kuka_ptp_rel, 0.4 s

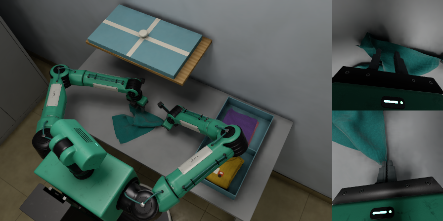R joints 102 27 -125 108 92 -34 -13, 538 -25 23, 8 41 -91, 100 -1 8, 2. L joints 81 39 -93 109 80 -85 -109, 535 148 45, 1 1 -100, 1 -100 -1, 32. Torso joints 583. Base. Camera -51 -509 1452, 39 32 -86, 52 -85 -8

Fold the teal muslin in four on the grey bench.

R: PTP_REL {A1 -0.05, A2 -0.04, A3 -0.04, A4 -0.01, A5 -0.11, A6 0.05, A7 0.08}
R: GRIP(0.0)
L: PTP_REL {A1 -0.47, A2 -1.49, A3 -0.24, A4 -0.33, A5 -0.13, A6 0.07, A7 1.23}
